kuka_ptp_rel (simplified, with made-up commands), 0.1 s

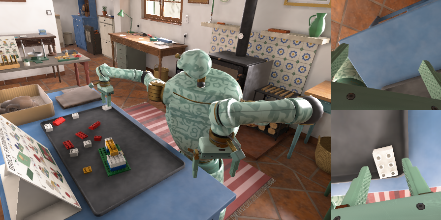R joints 119 143 -82 116 138 -133 37, 146 -610 48, 0 0 -100, -28 -96 0, 49. L joints 148 36 -112 92 -96 111 -133, 567 196 183, 1 0 -100, 53 -85 1, 110. Torso joints 130. Base. Camera 1105 281 664, -80 -39 -46, -46 89 4

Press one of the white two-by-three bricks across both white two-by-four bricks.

R: PTP_REL {A1 0.45, A2 0.13, A3 -0.53, A4 0.04, A5 -0.57, A6 0.18, A7 -0.26}
